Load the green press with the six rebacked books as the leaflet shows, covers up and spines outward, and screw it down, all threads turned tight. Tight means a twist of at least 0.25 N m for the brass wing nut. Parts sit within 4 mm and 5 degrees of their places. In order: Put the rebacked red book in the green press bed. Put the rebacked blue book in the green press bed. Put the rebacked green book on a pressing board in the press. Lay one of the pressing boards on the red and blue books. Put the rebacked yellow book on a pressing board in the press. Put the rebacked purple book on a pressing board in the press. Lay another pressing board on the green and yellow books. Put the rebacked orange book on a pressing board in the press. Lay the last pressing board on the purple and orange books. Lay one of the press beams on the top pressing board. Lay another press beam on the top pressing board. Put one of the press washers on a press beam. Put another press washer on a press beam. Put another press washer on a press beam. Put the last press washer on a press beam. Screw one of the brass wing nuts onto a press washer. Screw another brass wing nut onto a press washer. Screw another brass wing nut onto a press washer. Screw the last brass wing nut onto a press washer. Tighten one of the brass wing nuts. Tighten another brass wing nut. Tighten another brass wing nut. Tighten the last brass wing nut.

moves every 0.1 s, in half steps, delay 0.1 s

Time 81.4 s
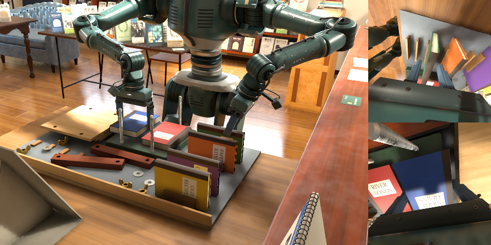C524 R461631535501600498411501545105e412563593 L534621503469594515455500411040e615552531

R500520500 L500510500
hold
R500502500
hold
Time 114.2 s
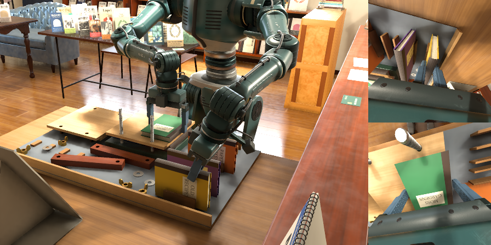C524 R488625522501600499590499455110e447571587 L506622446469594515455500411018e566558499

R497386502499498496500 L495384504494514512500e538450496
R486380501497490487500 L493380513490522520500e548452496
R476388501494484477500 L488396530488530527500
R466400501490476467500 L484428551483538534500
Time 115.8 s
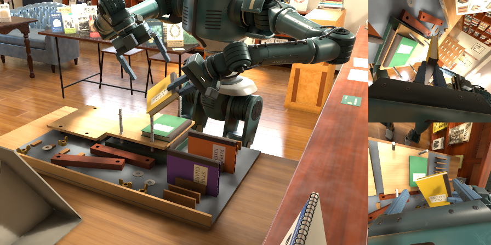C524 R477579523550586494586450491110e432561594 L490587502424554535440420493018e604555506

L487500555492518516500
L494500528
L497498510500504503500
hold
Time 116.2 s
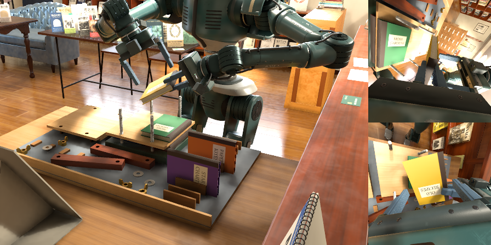C524 R479582523550587494586450491110e433563594 L488587514423547543450413506018e604558507

hold
hold
L500500500
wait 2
R510518500
R518536501
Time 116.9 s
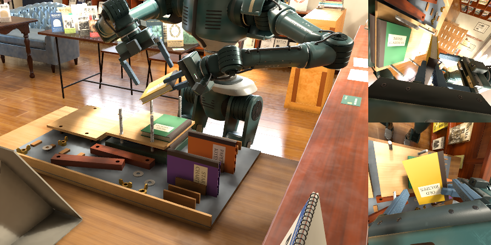C524 R479582523550587494586450491110e433563594 L488587514423547543450413507018e604558507

R526546500
R522540498
R514524499
hold
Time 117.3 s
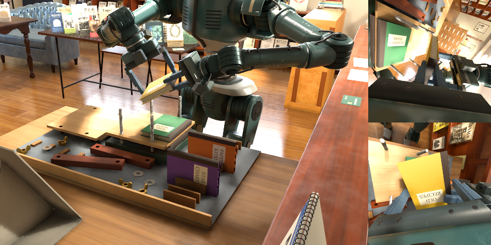C524 R483590523550586494586450491110e434568595 L488587514423547543450413506018e604558507

hold
R500500500500500500460
R502500499500500500460
R502500499500500500460
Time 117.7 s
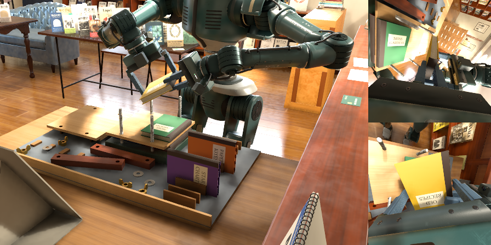C524 R484591523550587494586450491108e435568595 L488587514423547543450413506018e604558507

R500500500500500500490
R500500500500500500490
R500500500500500500490
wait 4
L500500500500500500522
hold
hold
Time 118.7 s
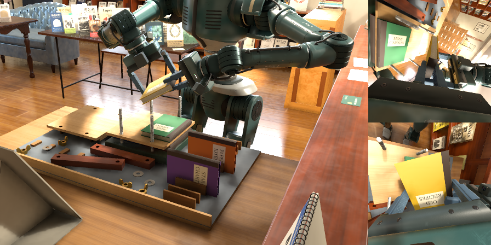C524 R484591523550586494586450491105e435568595 L488587514423547543450413507019e604558507

hold
hold
L500500500
L509494495
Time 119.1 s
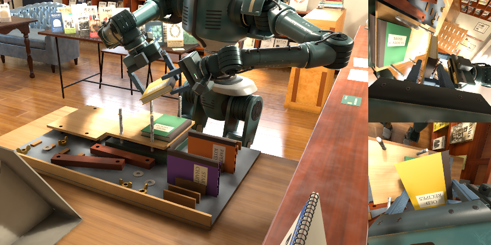C524 R484591523550587494586450491105e435568595 L488587514423547543450413506040e604558507

L527484486
L544480468502494496493
L553486448507484487500
R498500501497494500500 L547504433514472476500
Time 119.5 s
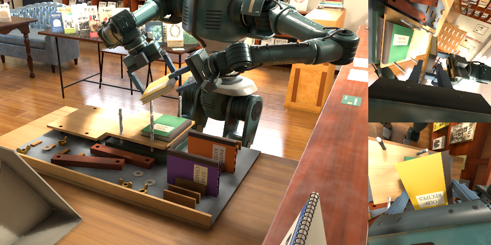C524 R484591523550587494586450491105e435568595 L494584510423548541448414504033e608556508

R494500505496480501500 L533524429518462468500
R489502509490462503500 L523540429519458462500
R486502511485446504500 L520544431520458461500
R484502515484434505500 L520542431520456461500
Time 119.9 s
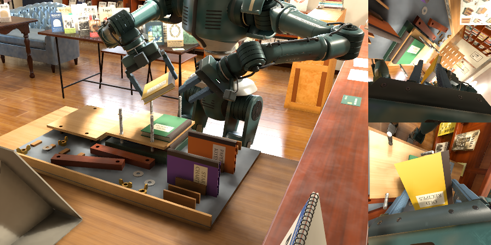C524 R482592524549587498587451510105e435568594 L501590495427562528432430477033e611553510

R481502515482430506500 L520542431520456461500
R480504516479428506500 L521542433520456461500e472494484
R478504514479428506500e495468491 L522542434520456461500
R478504514482426506500e494460492 L524542433519456462500
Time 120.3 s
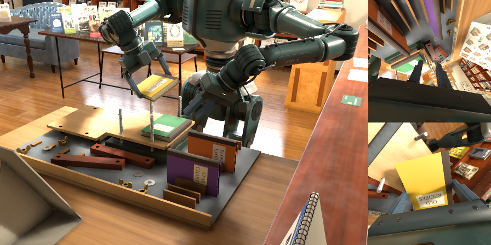C524 R478593527543590510571460558105e436565592 L505599481439577518429456446033e606553507

R477502513482426506500e494462495 L524542433520456461500
R480504513481426505500e493468498 L524540436520456461500
R477504513481428505500e493476501 L522538440519458462500
R477504513479428506500e490476503 L519532450515464468500
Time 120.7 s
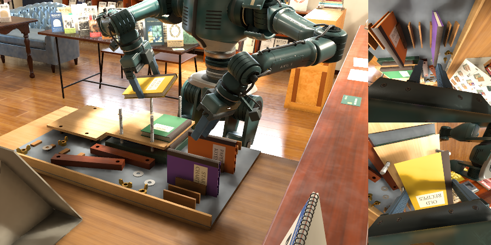C524 R474594530531594518531473591105e435557591 L510607467457589514442485420033e597553503

R476504511479428506500e485470507 L515522461510474477500
R476502511481426505500 L510514477506484485500
R477502510481426505500
R477504510482428506500
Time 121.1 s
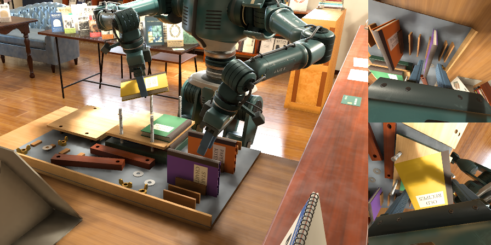C524 R469595532517597517481487597105e432552592 L513612460469594515455500411033e588553500

R477504510481428508500
R479502509481428505500
R478502507481428505500
R479514506482430506500e475496527
